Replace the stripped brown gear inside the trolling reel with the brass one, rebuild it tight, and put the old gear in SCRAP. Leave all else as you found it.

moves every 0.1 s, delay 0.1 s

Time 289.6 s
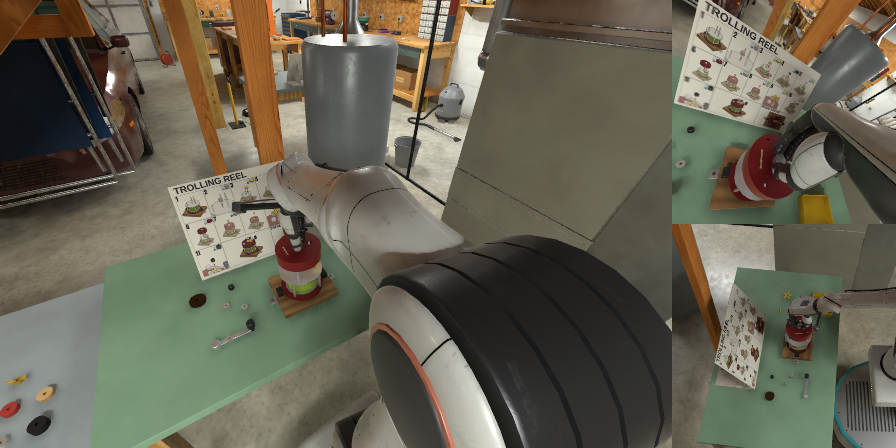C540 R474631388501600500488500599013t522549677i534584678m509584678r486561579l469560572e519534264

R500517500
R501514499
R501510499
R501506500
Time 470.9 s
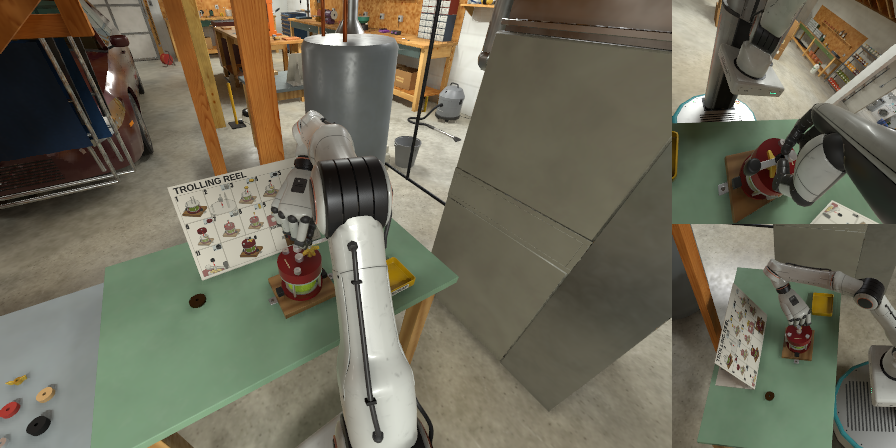C540 R481636392500600495474495404001t523550655i526581658m509564589r486560579l469560572e504555328

R501494499500470500500t500497500i500503500
R500494498500464500500t500495500i499506500m500499504r500499502l500499502
R500494498500457499500t501498500i499505499m500498509r500496505l501496504
R500496498500452498500t501500500m500497511r500498508l500498506
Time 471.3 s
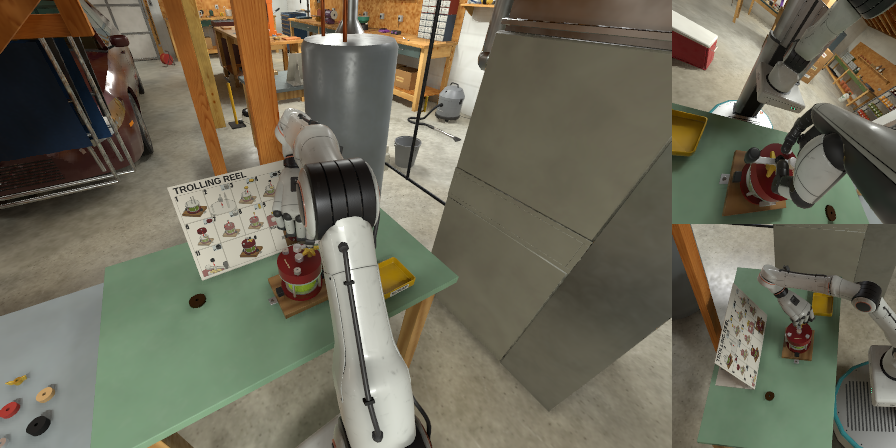C540 R482633392500600496515496401006t523546655i526585658m509564590r486559580l469559573e499556328

R500498498499449498500m500499510l502497506
R501499498499448498500i499499500m500500507r500500504l501499507
R501498498500449498500r500500503l501499505
R500498498500448498500m499501502r500500503
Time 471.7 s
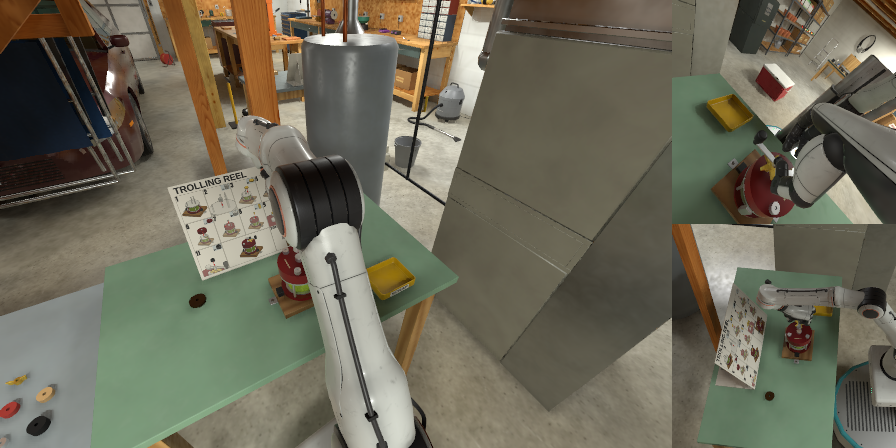C540 R482633392504600497579495439007t524546655i525587657m509561603r486557588l470555581e494550318

R500498499500448498500r500500503l500500502
R501498500501448498500r500500503
R501498499502449499500m500500501
R500499498501451500500
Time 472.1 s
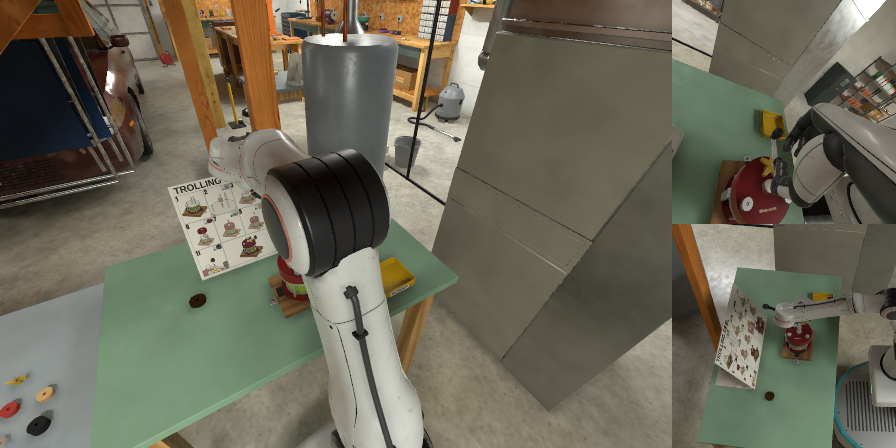C540 R482632393507600500599493514007t524546655i525587657m509562605r486557592l469555585e499540298

R500500499501453501500
R501500499501455501500
R501501499501457501500
R501504499501458502500
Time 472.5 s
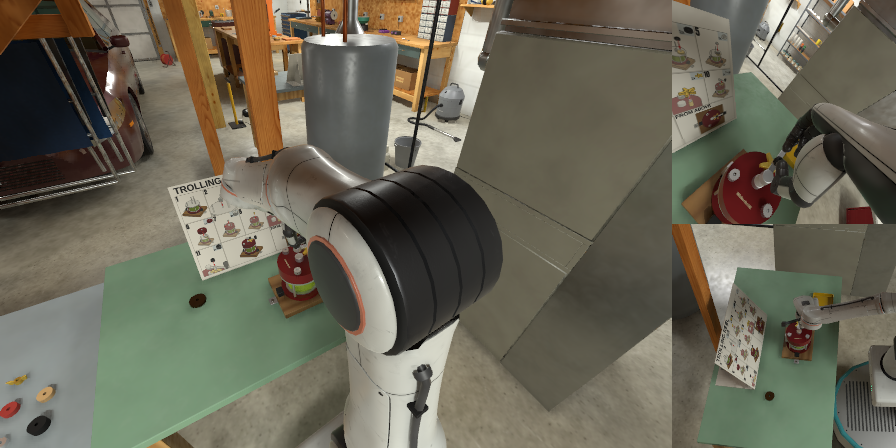C540 R482633393505600504566494575007t524546655i525587657m509561605r486557593l469555585e511534279

R501506500501461502500
R501505500501469502500
R500502500501479501500t500504500i501495500
R500501500501490501500t500505500i501494500
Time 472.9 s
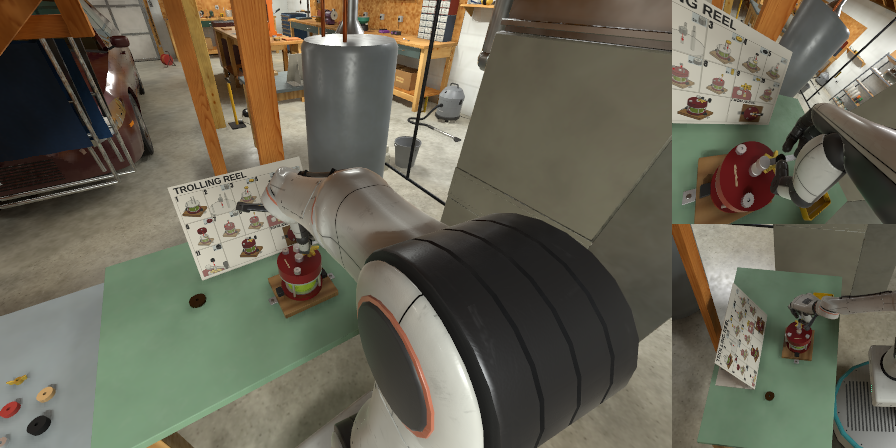C540 R482635393502600505515495599007t524546655i525587657m509561605r486557593l469555585e517534267

Ri501494500
R501500500501500501500t500499500i500494500
Rt500501499i500496498l501500499
Rt501503498i501496497m500500497r500501498l501501497
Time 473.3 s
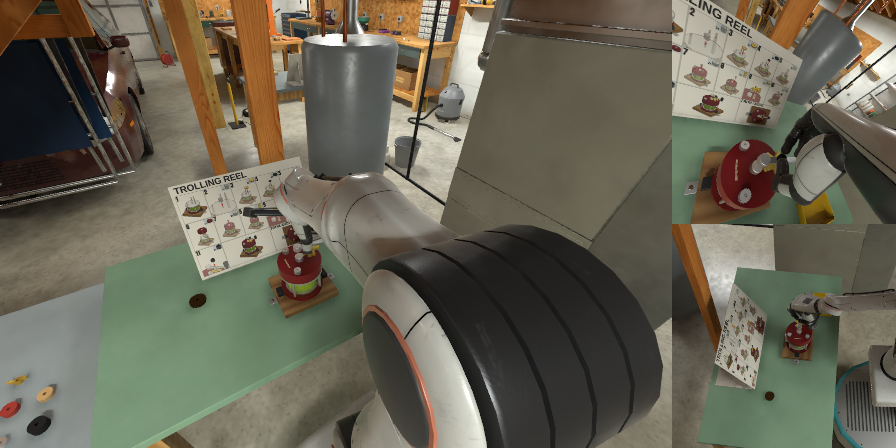C540 R482635393501600506506494600001t524549655i526581658m509561605r486557593l469555585e518534265

R501501499500504500500t501505498i501495497m500500496r500501496
R500501499500513500500m500500496l500501497
R500501499500524500500t500505498m500500497r499500497l500500498
R500501499500534500500t501506498m500501497l500500498
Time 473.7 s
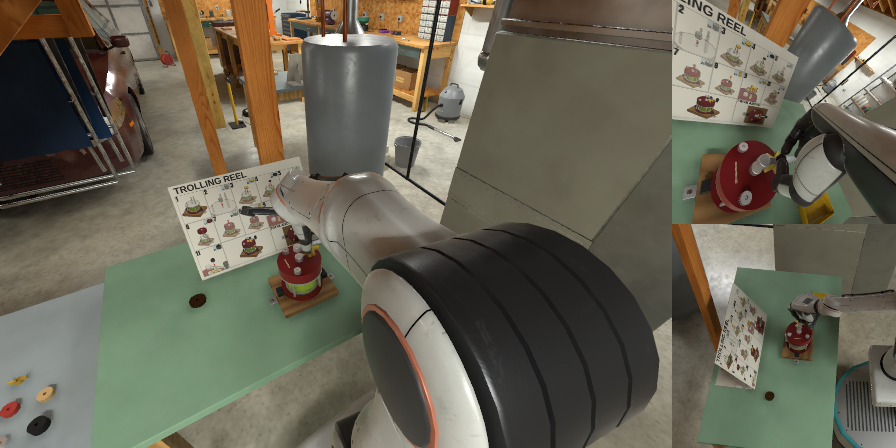C540 R482635393501600506514494599001t524549655i526580657m509561601r486558590l470556581e517534266

R500501499501540499500i501495498m500501497r500501497l500500498
R499501499500542498500t501507497i501494497m500500497l500501498
R499501500499544499500
R499501500499546499500t501508497i501493497m500500498r500501498l501501498
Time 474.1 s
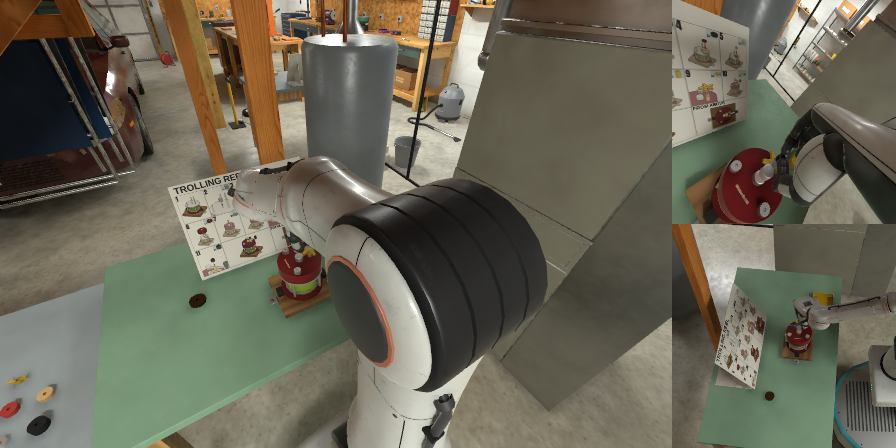C540 R482635393504600506566493575001t524549655i526580657m509562598r486558587l469557579e511534278

R499501500499549499500
R499501501499550500500t502510496i501492496m500501497r499501497l501500498
R499501501498552500500
R500501501498554501500t503511495i502491495m500500497r499501497l500501498
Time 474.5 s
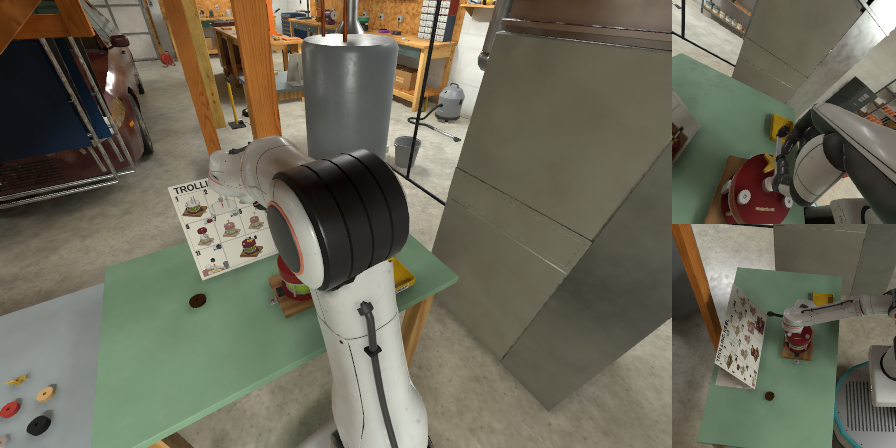C540 R482636392506600503599493512001t523549655i526580657m509563595r486559585l470558577e498540298

R500501501499556501500
R500501501500557501500t503512494i502490494m500500498r500501498l500501498
R500501501500558501500
R501501501500556502500i502489494m500501498r500501498l500500498
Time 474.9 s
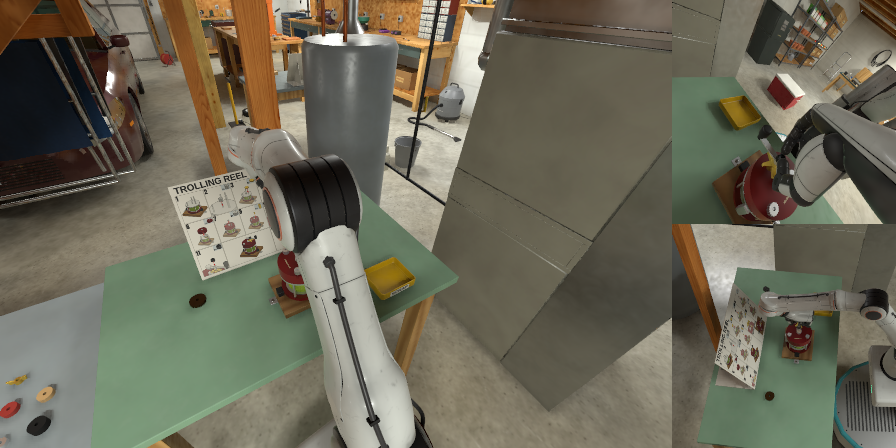C540 R482636392506600497575494434001t523550655i526580657m509563592r485560582l469559574e493551319

R501501501500551502500
R501501501500545501500
R501501501500540501500
R502501501500534502500
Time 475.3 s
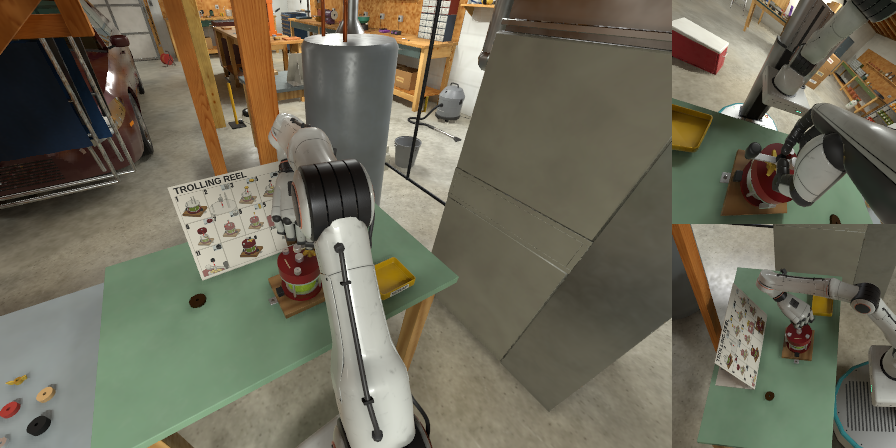C540 R481636392502600495507495400001t523550655i526581657m509564590r486561580l468559573e499556329

R502501500501522502500
hold
R501501500501501501500
R501501500500500501500
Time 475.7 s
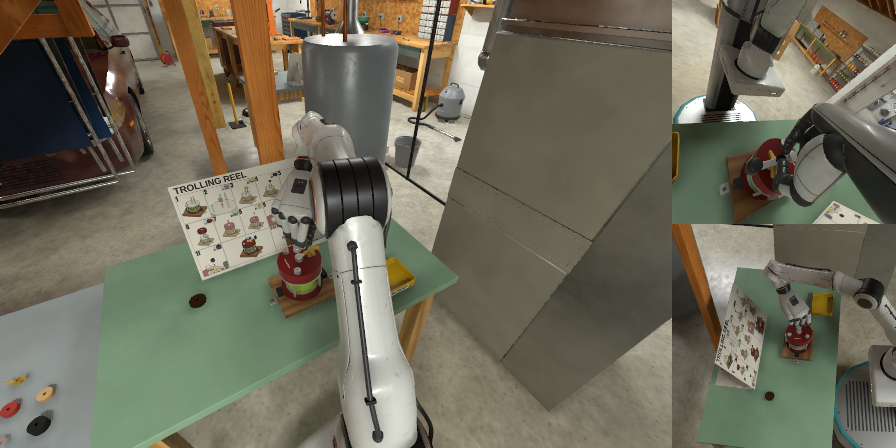C540 R481636392500600495474496404001t523550655i526580657m509564590r486561580l468559573e504555328

hold
hold
R502500500t503511495i502490495m500500499
R502499500501498500500t501504498i501496498
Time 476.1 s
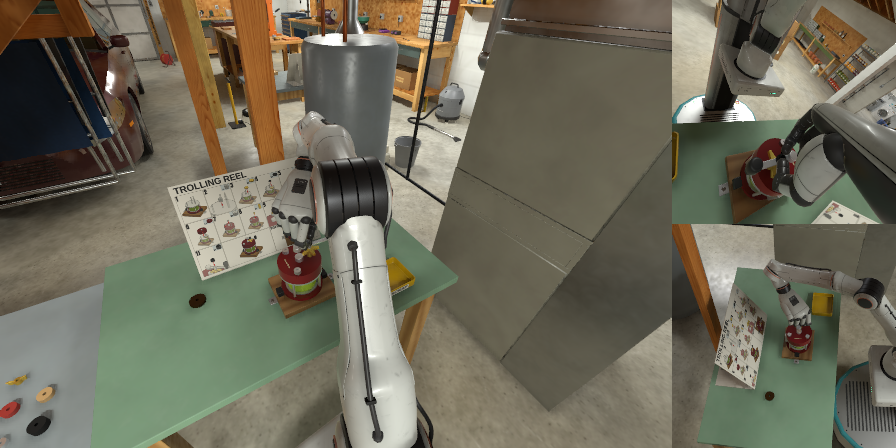C540 R481636392499600495474495404001t524550655i526581657m509564590r486561580l468559573e504555328

R502498499501489500500t500499500i500501500m500500501
R502495499500478500500m500500501
R501493499500469500500t500498500i500502500
R499492499500462500500t500496500i499505500m500499502r500499502l500499502
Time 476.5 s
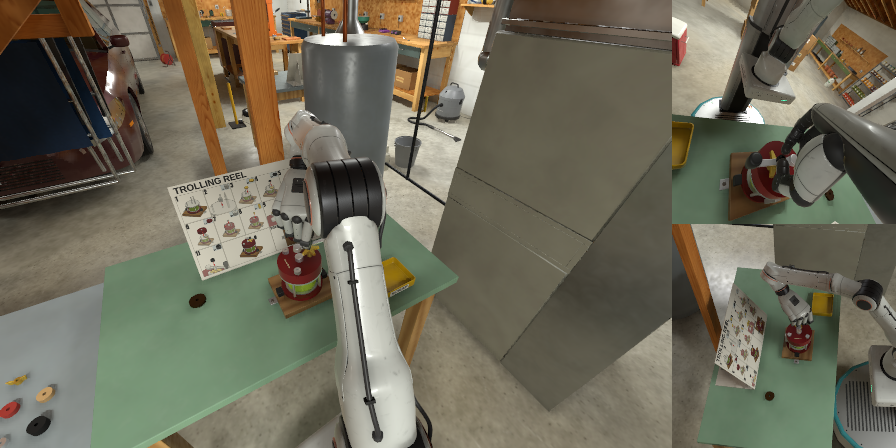C540 R481635392500600496496496400002t524549655i526581657m509564590r486561580l468559573e502556328

R499494498500456499500t500497500i499505500m500499507r500498506l501498505
R500497498499452498500m500498510r500498505l501499504
R500498498499449498500t501500500m500499510r500496506l501498507
R501499499499448498500m500500507r500497505l501499506
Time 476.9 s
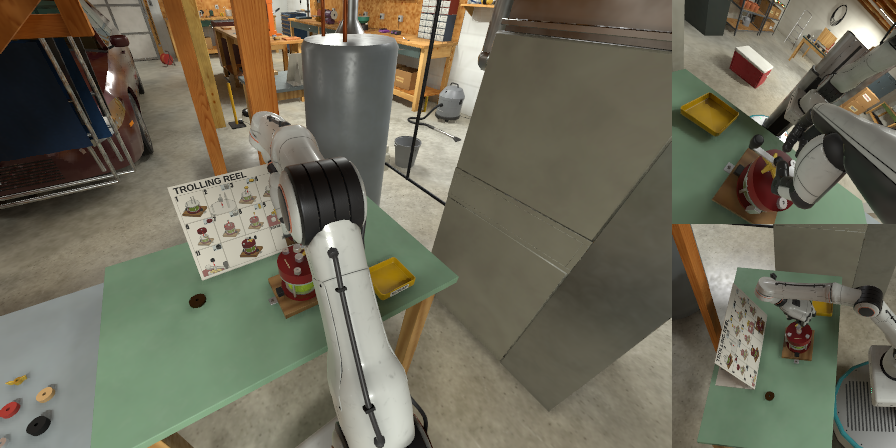C540 R482633392503600496560495420007t523546655i525587657m509562599r486558585l469557577e495554324

R501498499500447498500r500498504l501499506
R501498499501448498500m500500503r500500503
R500498498501447498500r500501502
R500498499501447499500r500501502
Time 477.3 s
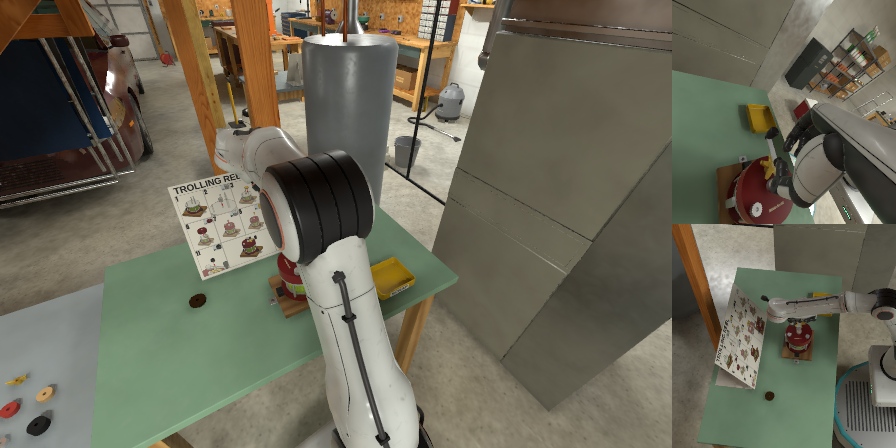C540 R482633392506600499599494488007t524546655i525587657m509561605r486556591l470556584e495544308

R500498499501450499500r500501502
R501499499501451500500
R501499499501454501500
R501500499501456501500
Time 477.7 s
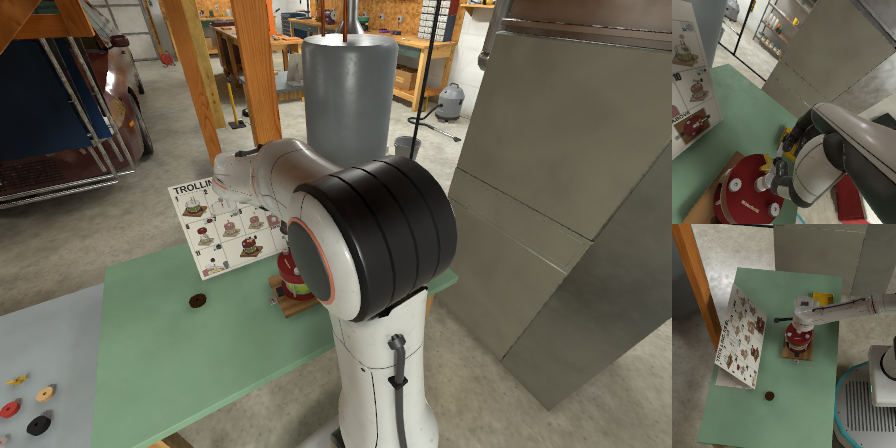C540 R482633393506600503580493559007t524546655i525587657m509561605r486557593l470556584e506536287

R501502499501457501500
R500505499501459502500
R500506500501463502500
R501504500501470502500
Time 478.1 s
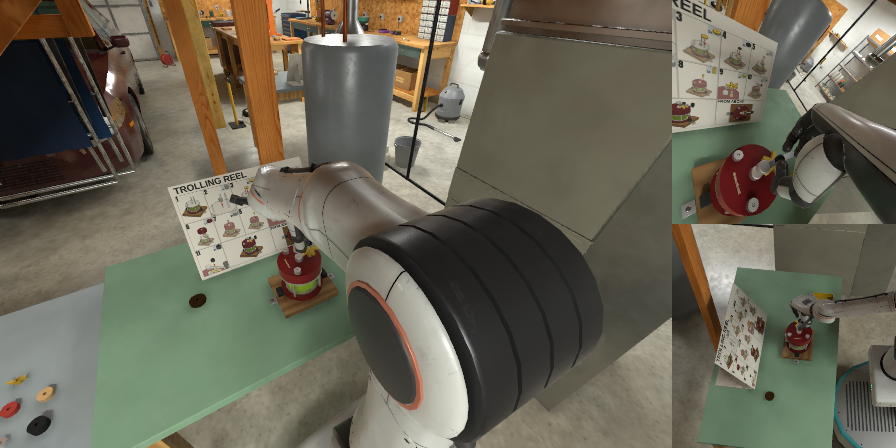C540 R482635393503600505529495596007t524546655i525587657m509561605r486557593l470556584e516534271

R501502500501481502500t500505500i501494500
hold
R500500500501498501500t500504500i501494500
Rt500498500i500499499
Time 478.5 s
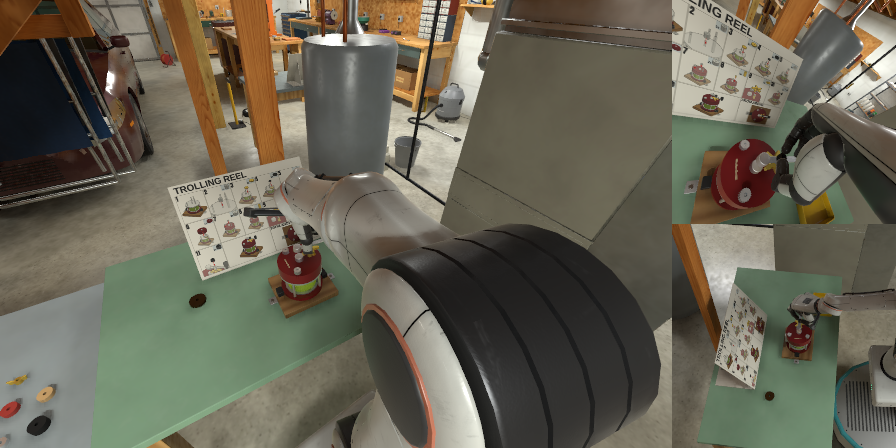C540 R482636393501600505506495600001t524550655i526583658m509561605r486557593l470556584e518534266

Rt501502498i501496497m500501499r500500499l500500499
Rm500500496r500501497l501500497
R500500500500505500500t500503499i500496499r500501496l501501497
R500500499500512500500m500500496l501501497
R500500499500521500500t500504499i500496499m500500497r500501498
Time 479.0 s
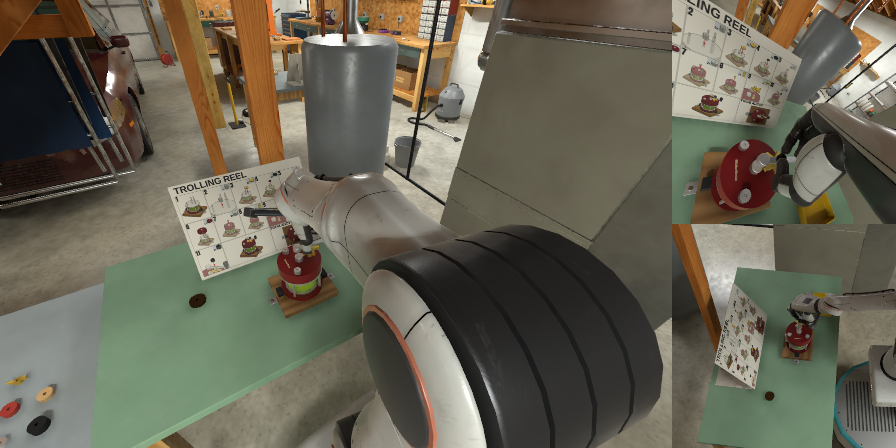C540 R482636393500600506508494599001t524549654i526581656m509562602r486558590l470556582e518534266

R500501499501531499500t501504498m500500497r500501497l500500498
R500501499501538499500t501504498i501495497m500500497l500500498
R499501499500541499500t502505498i501494497m500501497r500501497l500500498
R499501500500544499500t502507497i501494497m500501497l500501498
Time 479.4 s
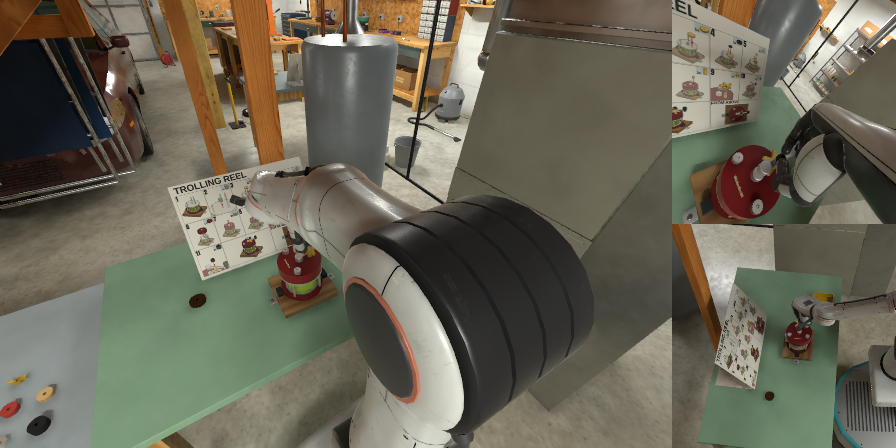C540 R482636393502600507550493586000t523549654i526580656m509562598r486558587l470557579e515534273

R498501501499546499500i501493497r499501498l500501498
R498501501498542499500t502509497m500500498r499500498l500501498
R499501501498535499500
R499501500499523499500t504510496i502492496m500500498r500501498l501500498
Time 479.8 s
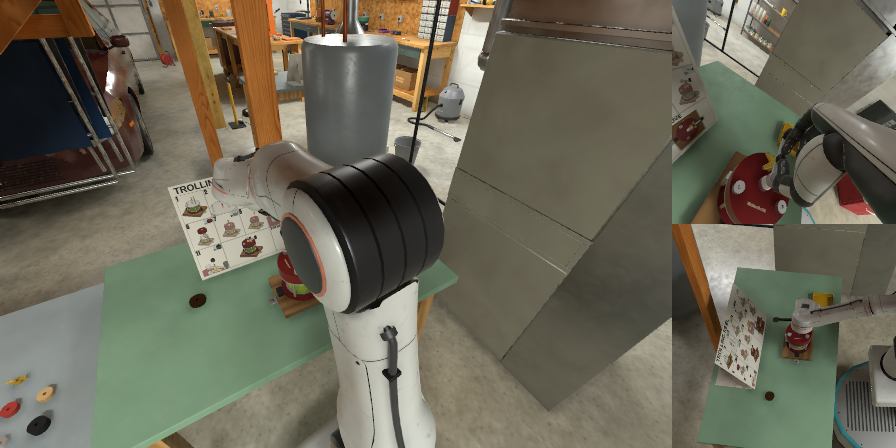C540 R482636392506600504593493537001t523549655i526580657m510563595r486559585l469558577e503537291

R500501500499510500500
Rt504511495i502490495m500501497r500501498l501501498
R500501501499500500500
Ri501489494m500501498r500501498l500501498
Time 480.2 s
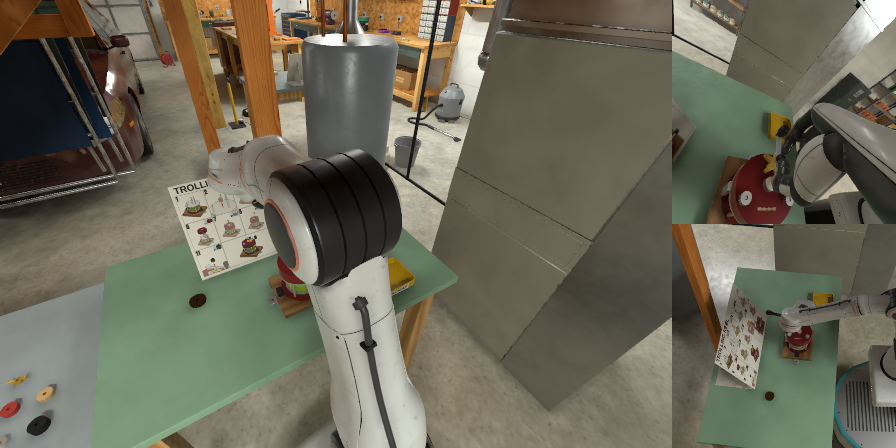C540 R482636392507600502598493517001t523550655i526581657m510563592r486560582l469558575e499539298

R500501501499505500500
R500501500500516500500
R500501500500518500500t504512495m500500498r500501498
hold
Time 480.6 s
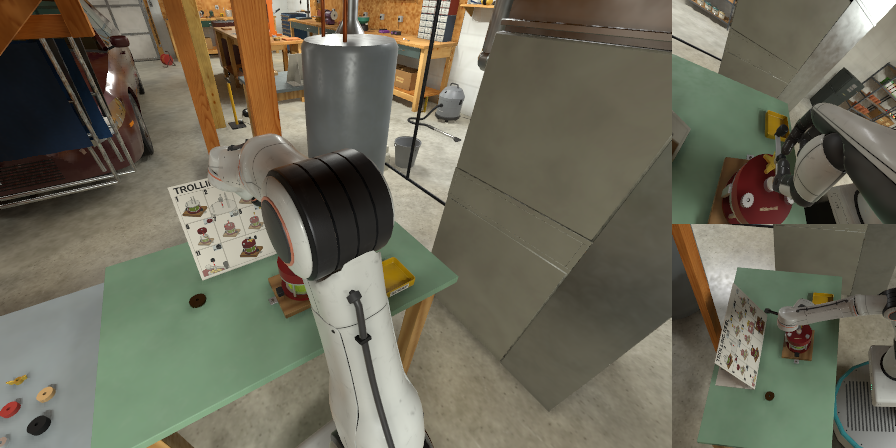C540 R482636392507600501600493506001t523550655i526580657m510564591r486561581l469559573e497541301

Rt502506497i501494497m500500499r500500499
R501502501t501500500i500499500m500500502r500499501
Rt500499500i500501500m500500502
Rt501498500i500502500m500500501
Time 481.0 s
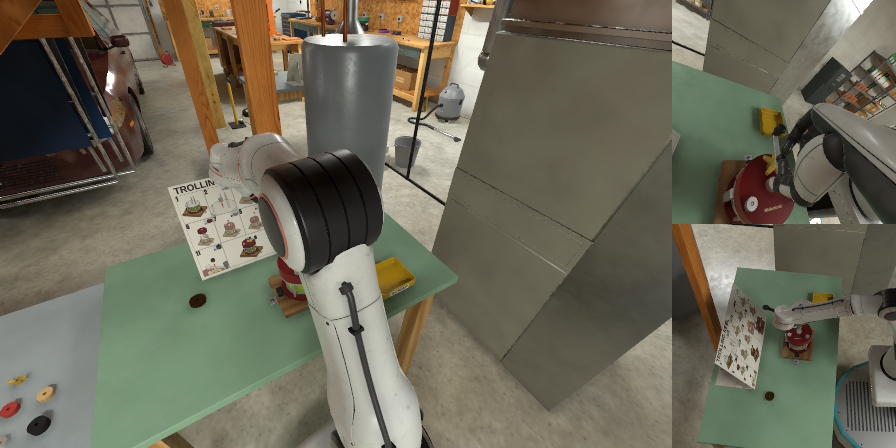C540 R482636392507600501600493498001t522549655i526580657m510564589r486561580l469559572e496542303

Rt500497500i499503500
R500500499t500497500i499503500
Rt500497500i499505500m500499505r500498503l501498504
Rt501499500m499499508r500496505l500498504
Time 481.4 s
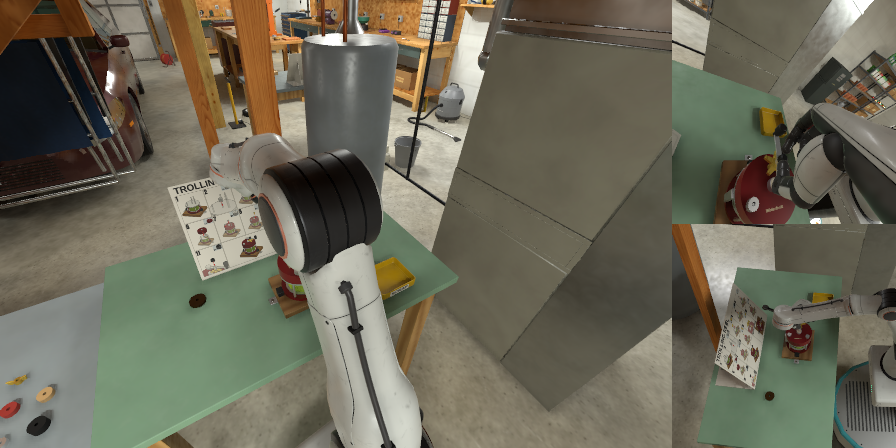C540 R482636392507600500600493498006t522546655i525584657m510564591r486560580l469559573e496542303

Rt502500500m499500508r500498508l501496505
R501499499m500500503r500499506l501498506
Rm500500503r500499504l501499505
Rm500500503r500500503l500501504
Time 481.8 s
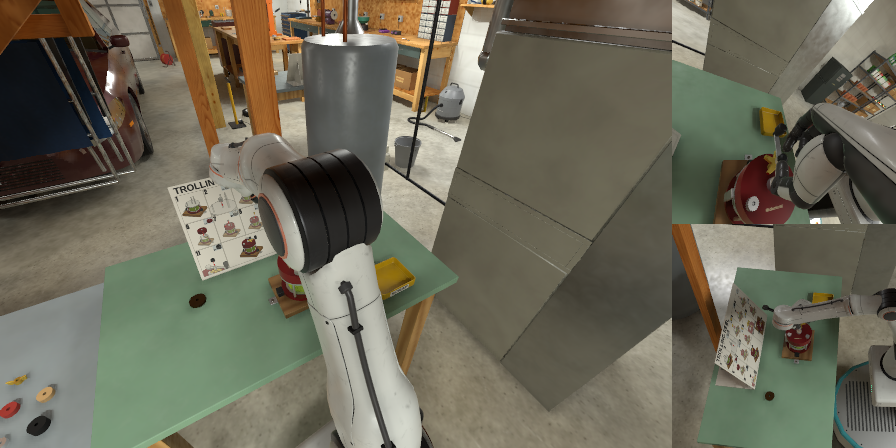C540 R482636392507600500600493498009t524545655i525588657m509563599r486557589l470555579e496542303

R501498499500498500500m500500503r500500503l500500503
R501493499500487500500m500500503
R501488499500474500500m500500503r499500502
R502489499500463500500
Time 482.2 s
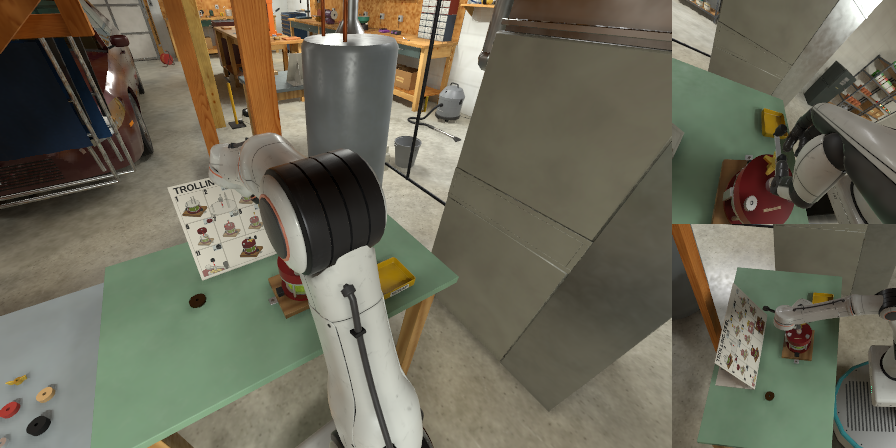C540 R482635392507600501599493507008t524545655i525588657m509562602r486557592l469555584e497541300

R502493500501454500500m500500502
R501497500501454501500
R501498499500455501500
R501500499500456501500
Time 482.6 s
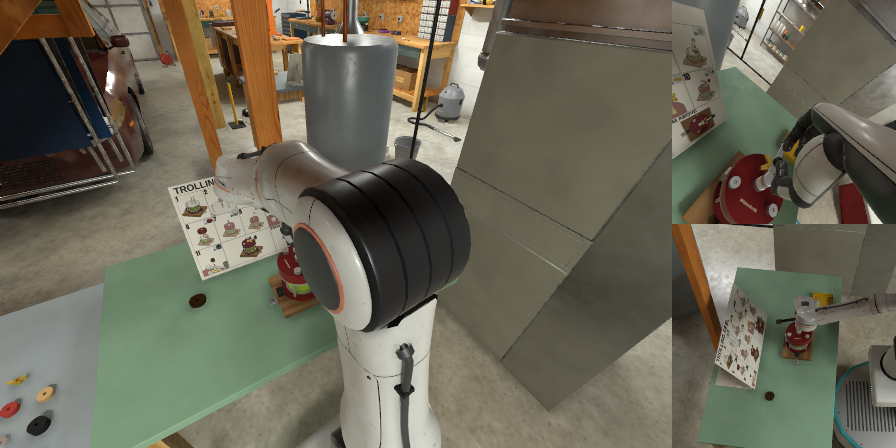C540 R482632393506600504576493564008t524545655i525588657m509562605r485557593l469555584e508535283

R501502499501458502500
R501505499501463502500
R501507500501469501500
R501506501501480501500t500505500i501494500
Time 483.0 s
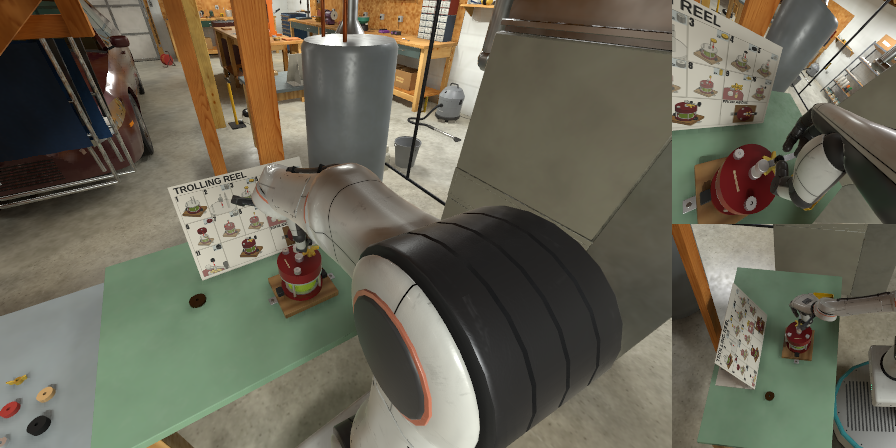C540 R481634393502600505524495597008t524545655i525588657m509562605r485557593l469555584e517534268

R502503501501491501500
R501501500i501494500
Rt500498500i501494500
Ri500498500
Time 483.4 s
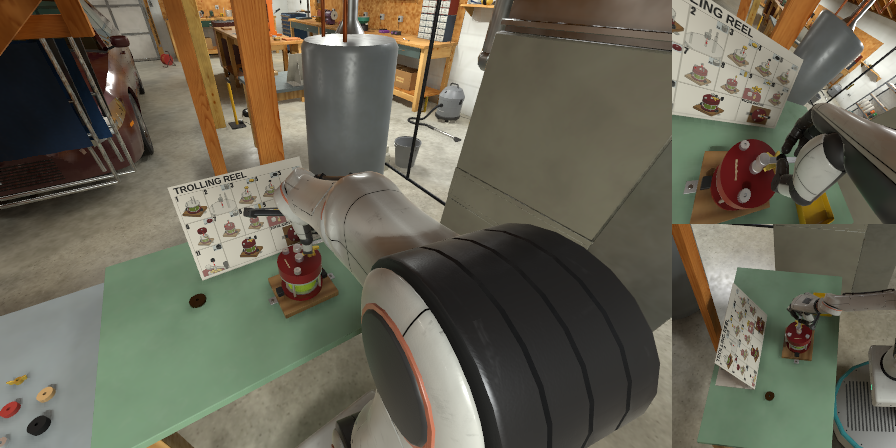C540 R482636393501600506505494600001t524549655i526582657m509562605r485557593l469555584e518534266

Rt500502498i500496497m500500499r500501499
R501500499500505501500m500500497r500501497l501501498
R501500499500512500500t501505499i501496498m500500496r500501496l501501497
R500500498500521500500i501495498m500500496r500501496l501501497
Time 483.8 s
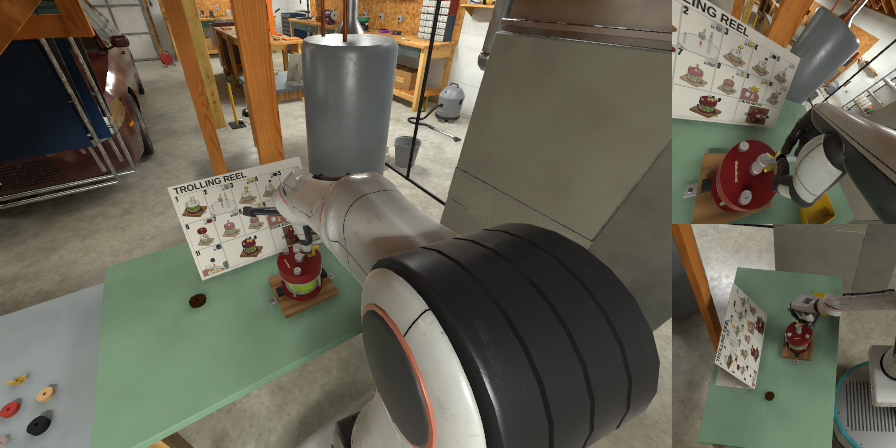C540 R482636393500600506511494599001t524549654i526580656m509562603r486557591l470556583e518534266

R500500498501530500500t501505499m500500496r500501497l500501497
R500501499501537499500i501494497m500500496r500501497l500501497
R499501499500542498500t501506498i501493497m500500497r500501497l500500497
R498501500500544498500t502506497m500500497r500501497l501500498
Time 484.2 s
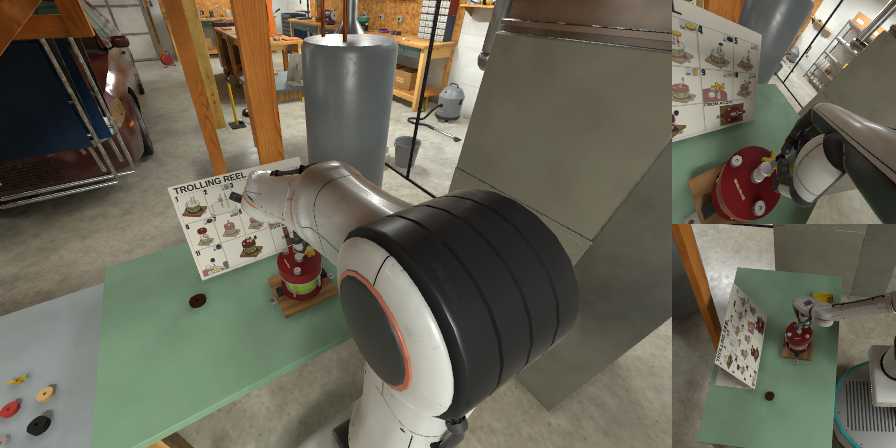C540 R482636393502600506556493583001t523549655i526580657m509562598r486558587l469557579e515534273

R498501500499547499500
R498501500499543499500t503508496i501493496m500500498r500501498l500501498
R499501501498534499500t503510496i502491496m500500498r500501498l500501498
R499501501498523500500
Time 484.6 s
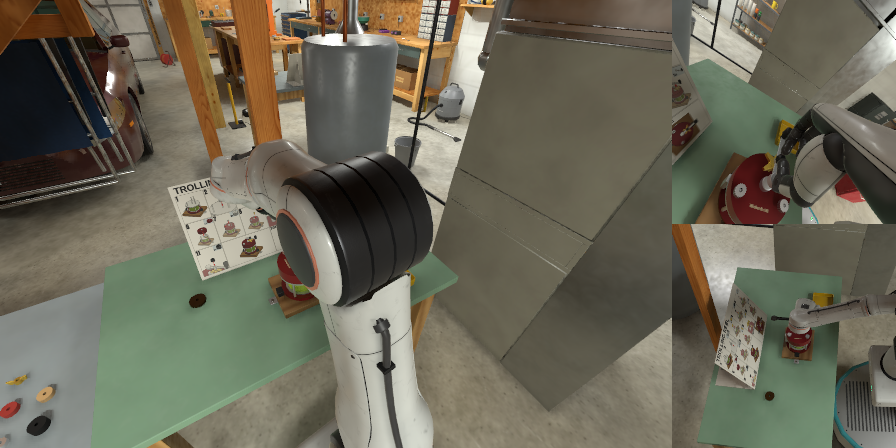C540 R482636392506600504595493531001t523549654i526580657m509563595r486559584l469558576e503537291

R500501501499511500500i502490495m500501497r500501498l501500498
Rt504511496i501489495r500501498l500501498
R500501500
R500501500t505512495i502488494m500500498r499501498l500501499
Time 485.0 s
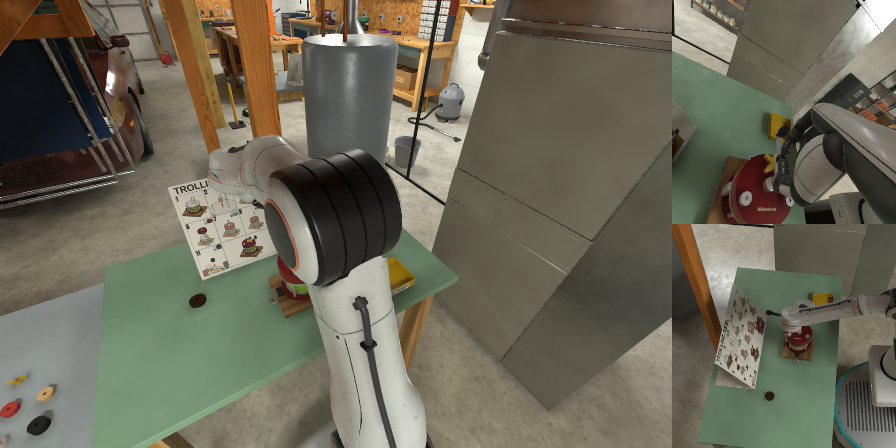C540 R482636392507600502598493517001t522549655i526580657m509563592r486560582l469559574e499539298

R500501500499506500500
R500501500499516500500
R500501501499517500500
R500501501500509500500
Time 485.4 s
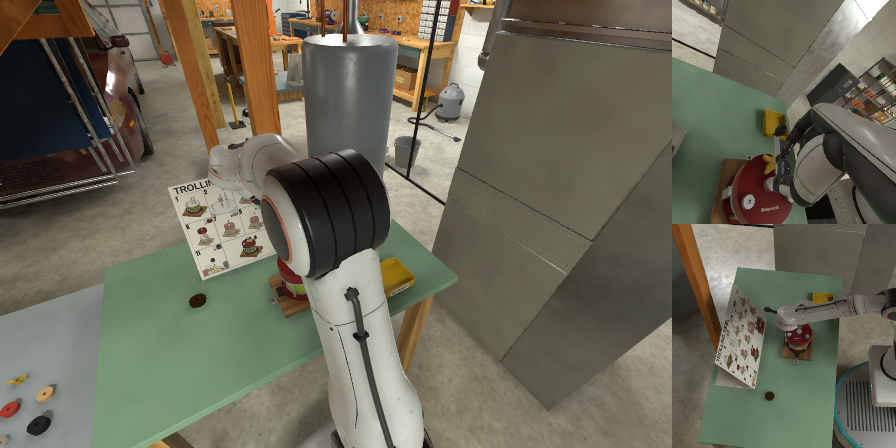C540 R482636392507600501600493502001t522549655i526580657m510563590r485561581l469559573e497541301

R500502501t502506497i501494497
Rt500501500i500499500
Rt500499500i500501500
Rt500498500i500502500
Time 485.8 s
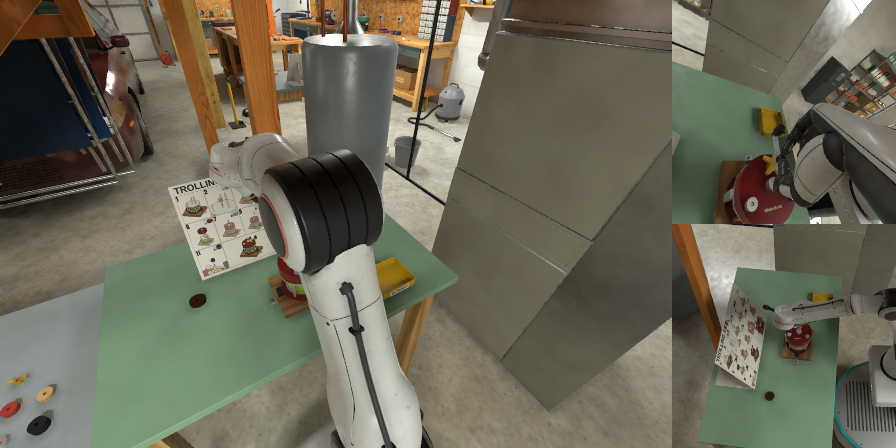C540 R482636392507600501600493498001t522549655i526580657m510563590r485561581l469559573e496542303

Rt501497500i500503500
Rt500496500i499503500
Rt501496500i499507500m500499506r500499502l501498503
Rt501499500i499505500m500499508r500497508l500499505
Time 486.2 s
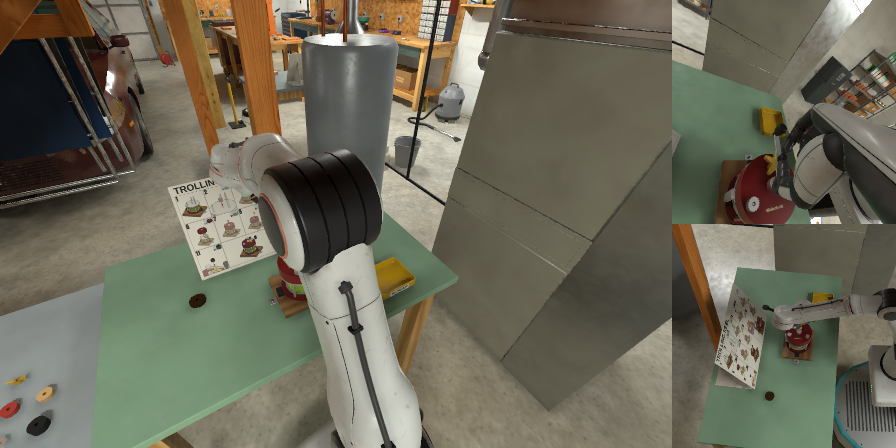C540 R482636392507600501600493498007t522545655i525584657m510563590r485561581l469559573e496542303

Rt502501500m499500509r500499506l501497507
R501499499m499500508r500499503l500499505
Ri500499499m500500503r500500503
Rm500500503l501500502
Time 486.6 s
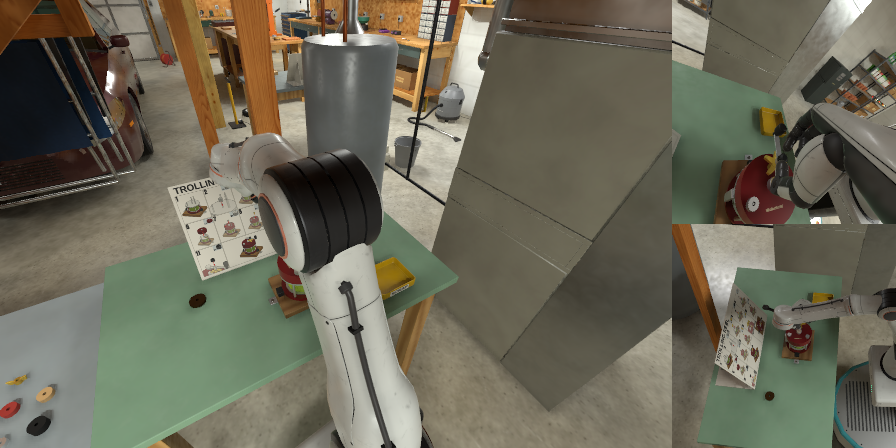C540 R482636392507600501600493498008t524546655i525589657m509562602r486559587l469556581e496542303

R501499499500499500500t500497500i500502499m500500503r500500503l501500502
R501497499500493500500t500492500i499508500r500500503l501500502
R500494499500486500500t499486502i498512500m500500502l501500502
R500490499500477500500t499489502r500499502l501499501
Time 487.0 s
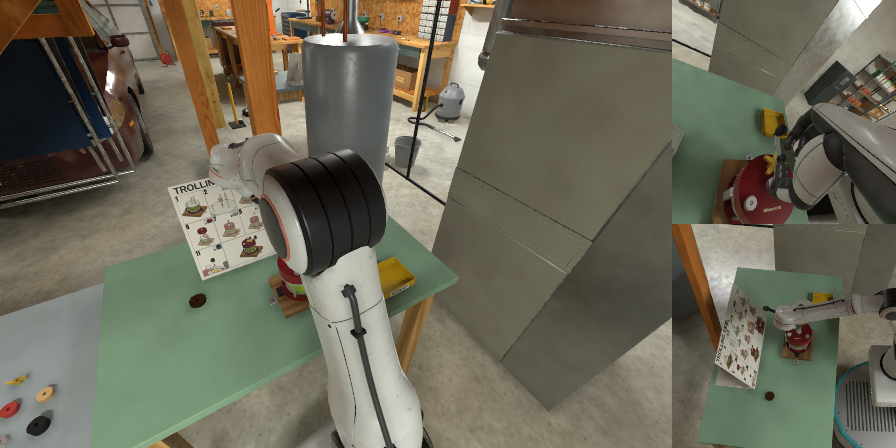C540 R482636392507600501600493506016t524540655i524594656m509562604r486559592l469556583e497541302

R501488498500469500500t499495500m500500501l501499501
R502486498500463501500t500499498r500499501
R501485498501461501500r500499501
R500485498501460500500
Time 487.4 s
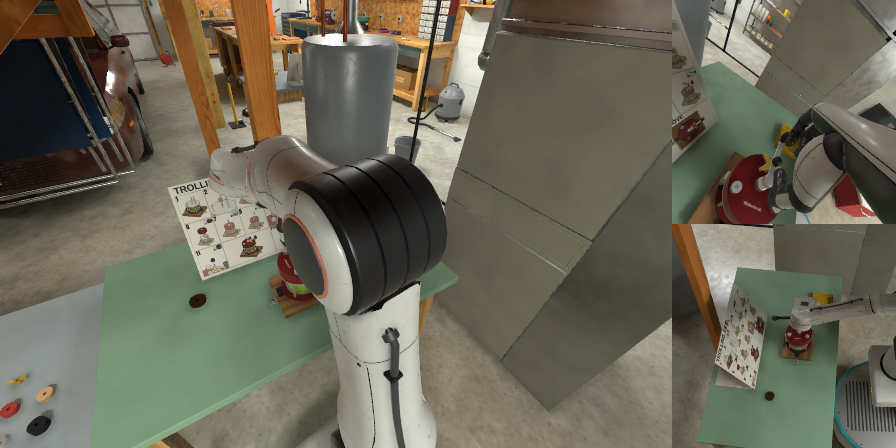C540 R481631392506600503585493552027t523532655i523601656m509562606r486557593l470555584e504536288

R498487498501460500500
R493491497501460501500
R485497496501461502500
R473508494501466501500
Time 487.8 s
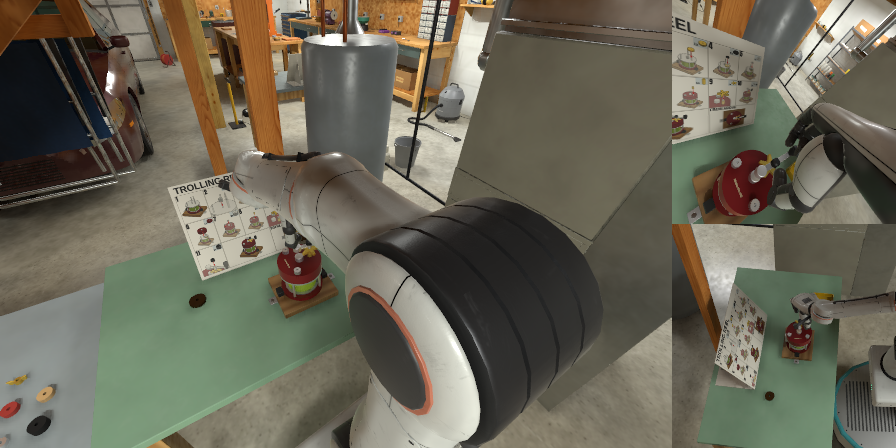C540 R478626392503600505540494592028t523532654i523601656m509562606r486557594l470555584e516534271

R461517493500470501500
R455523492500472502500
R455524492500473502500
R456523492500474502500
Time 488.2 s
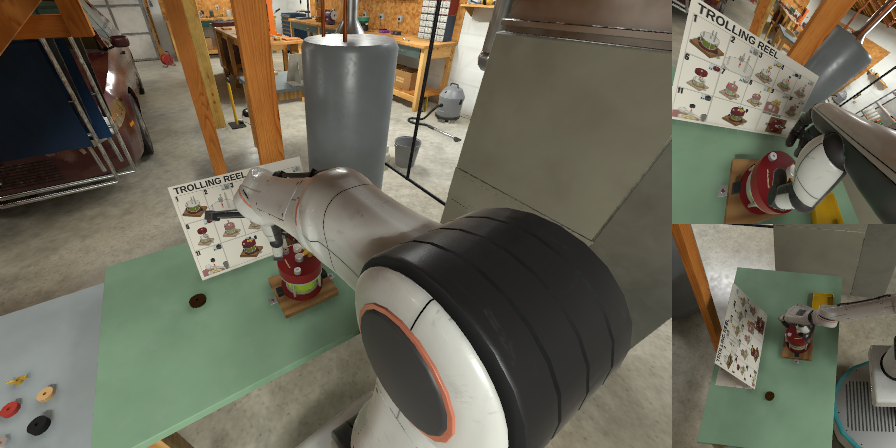C540 R461634388501600506494494600028t523532654i523601656m509562606r486557594l470555584e518534268

R456522492499474502500
R459522492499475502500
R463520493499477502500
R469516495500481502500
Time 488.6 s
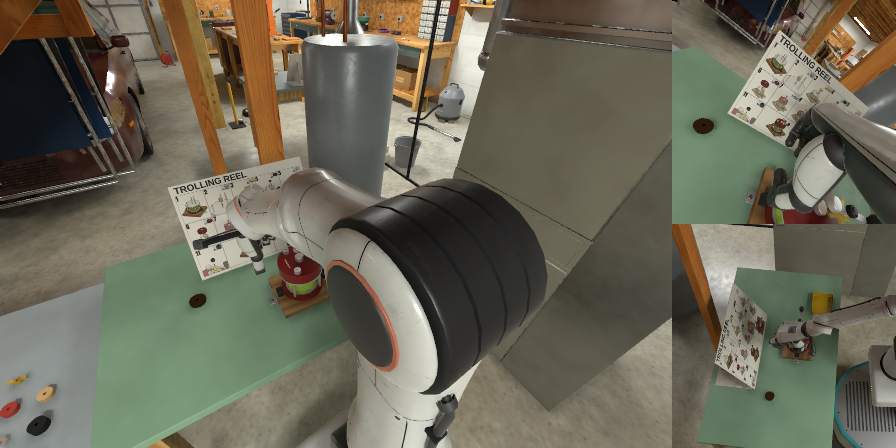C540 R443644385500600504457496590028t523532654i523601656m509562606r486557594l470555584e513534276

R470515496500483502500
R472514495499484502500
R472514495499484502500
R471514494499483502500
